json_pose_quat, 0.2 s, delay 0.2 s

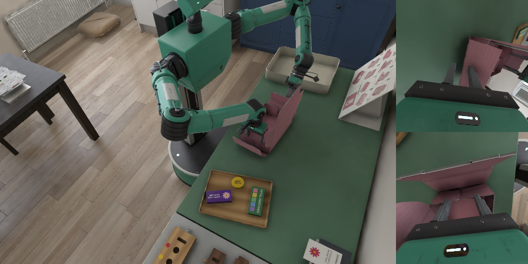R 510 -124 82, 0 7 -100, -100 -7 -1, 61. L 494 195 79, 5 -60 -80, 8 -79 61, 30. Base. Camera 944 -818 1135, -49 40 -77, 72 68 -11
{"right": {"position": [0.510, -0.124, 0.082], "rotation": [0.028, -0.733, 0.680, 0.025], "gripper": 0.061}, "left": {"position": [0.494, 0.195, 0.079], "rotation": [0.320, 0.946, 0.045, 0.012], "gripper": 0.030}, "base": [0.000, 0.000, 0.000]}

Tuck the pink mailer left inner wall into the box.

{"right": {"position": [0.510, -0.124, 0.072], "rotation": [0.023, -0.732, 0.680, 0.028], "gripper": 0.062}, "left": {"position": [0.499, 0.160, 0.082], "rotation": [0.415, 0.909, 0.041, 0.019], "gripper": 0.055}}
